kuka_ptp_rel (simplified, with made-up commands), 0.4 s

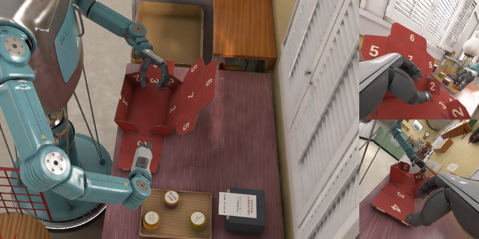R joints 56 57 -94 75 -20 53 64, 390 -241 851, -2 44 -90, 12 89 43, 53, tips 15 13 124, 21 81 125, 4 81 125. L joints -2 21 -21 91 112 -37 -31, 378 54 880, -6 -95 -31, -97 13 -20, 38, tips 15 -20 124, 21 -74 125, 4 -74 126. Torso joints 379. Base. Camera 513 -1057 2224, -1 59 -81, 99 11 6

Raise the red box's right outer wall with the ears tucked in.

R: PTP_REL {A1 -0.42, A2 1.41, A3 -2.02, A4 2.35, A5 7.14, A6 -2.24, A7 14.11}
R: GRIP(62.4)
R: SET_thumb({thumb_x -0.1, thumb_y -2.8, thumb_z 0.0})
R: SET_index({index_x 0.0, index_y 3.6, index_z 0.0})
R: SET_middle({middle_x 0.0, middle_y 3.6, middle_z 0.0})
L: PTP_REL {A1 11.43, A2 8.62, A3 -9.60, A4 5.48, A5 -15.76, A6 -4.48, A7 -0.60}
L: GRIP(39.9)
